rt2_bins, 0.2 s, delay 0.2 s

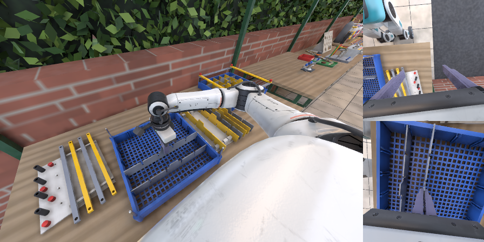R 420 -185 75, 0 0 -100, 100 -8 0, 3. L 351 370 298, 0 0 -100, 0 100 0, 128. Base. Head -38 44. Camera 134 -51 559, 56 -45 -70, -62 -78 0

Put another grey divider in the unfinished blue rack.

0 128 128 122 128 128 128 255 128 128 128 128 128 128 0 128 128 128 128 128
